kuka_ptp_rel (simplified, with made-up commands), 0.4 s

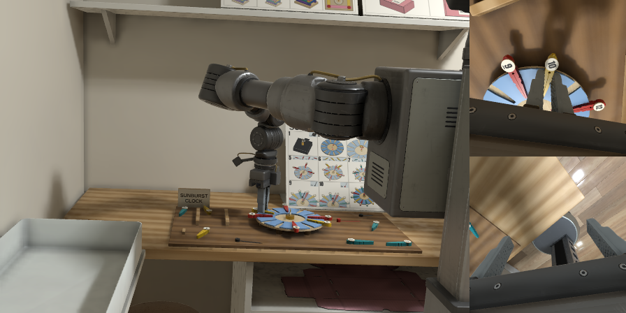R joints 134 43 -118 132 -72 26 -154, 403 -284 258, 0 0 -100, -50 -87 0, 110. L joints 95 39 -112 88 -71 4 19, 558 336 49, 0 0 -100, 86 -51 0, 12. Torso joints 707. Camera -963 526 488, 98 -7 -19, -6 -100 5

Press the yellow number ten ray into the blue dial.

L: PTP_REL {A1 0.26, A2 0.05, A3 0.12, A4 0.13, A5 -0.29, A6 0.15, A7 0.06}
L: GRIP(7.0)
